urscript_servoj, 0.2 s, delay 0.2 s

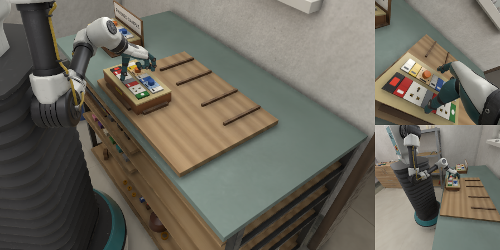R joints -24 6 124 -26 -77 54, 288 -330 102, 2 -3 -100, 64 -77 4, 96, tips 15 -12 123, 24 104 125, 6 106 125, -10 40 66, -22 39 60. Torso joints 438. Base. Camera -679 -559 743, 74 3 -67, 7 -100 4
servoj([-0.4108, 0.0961, 2.1655, -0.4580, -1.3359, 0.9445])
rq_move(0)
set_thumb([0.015, -0.012, 0.123])
set_index([0.024, 0.104, 0.125])
set_middle([0.006, 0.106, 0.125])
set_ring([-0.010, 0.040, 0.066])
set_little([-0.022, 0.039, 0.060])
set_torso([0.438])
set_base([0.000, 0.000, 0.0000])

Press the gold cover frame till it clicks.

servoj([-0.4244, 0.0735, 2.1700, -0.4671, -1.3264, 0.9373])
set_thumb([0.015, -0.012, 0.122])
set_index([0.024, 0.106, 0.125])
set_middle([0.006, 0.107, 0.125])
set_little([-0.021, 0.039, 0.060])
set_base([0.000, 0.000, 0.0003])
